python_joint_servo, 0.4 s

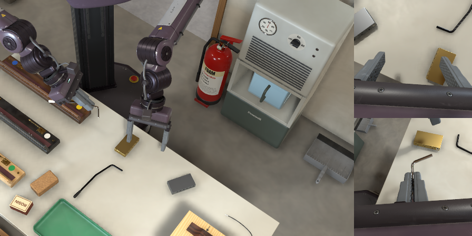R joints -47 121 41 116 -27 15 93, 528 -146 95, 36 57 -74, 85 -53 0, 3. L joints 108 5 -115 60 -56 14 117, 682 -12 71, 36 -19 -91, -56 -82 -6, 94. Torso joints 646. Camera 1333 -270 1208, -51 27 -82, 32 94 11
right.servo_j([-0.822, 2.106, 0.710, 2.030, -0.478, 0.261, 1.625])
right.gripper.move(0.003)
left.servo_j([1.876, 0.086, -2.013, 1.047, -0.974, 0.247, 2.040])
left.gripper.move(0.094)
torso.move(0.646)

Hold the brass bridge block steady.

right.servo_j([-0.821, 2.106, 0.710, 2.030, -0.478, 0.261, 1.626])
right.gripper.move(0.000)
left.servo_j([1.914, 0.032, -2.037, 1.056, -1.024, 0.436, 1.878])
